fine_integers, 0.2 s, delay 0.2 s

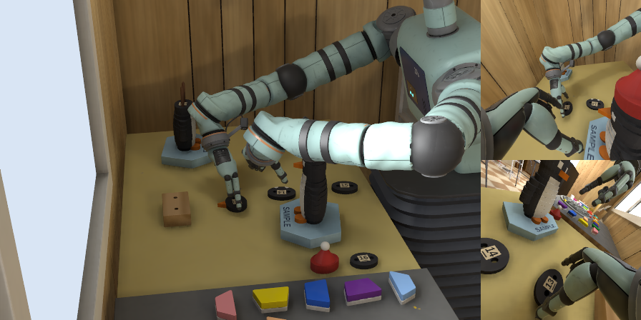R 553 67 28, -18 -2 -98, -8 100 0, 55, tips 12 -7 104, 13 86 105, 6 36 62. L 490 198 152, -38 -32 -87, -64 77 0, 44, tips 13 0 104, 13 -77 105, 5 -36 62. Base. Camera 625 1424 805, -6 -89 -45, -100 8 -2
55276,6748,2786,1228,-29587,171,5495,1235,-662,10442,1303,8553,10504,568,3633,6211,48963,19809,15158,8957,-24830,2387,4413,1278,-22,10432,1270,-7746,10530,525,-3643,6196,0,0,0

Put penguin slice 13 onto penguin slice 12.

55350,6594,2828,1177,-29612,179,5469,1237,-662,10456,1218,8490,10542,567,3714,6144,48968,19819,15145,8956,-24825,2391,4414,1277,-109,10433,1274,-7764,10529,526,-3645,6207,0,-7,1
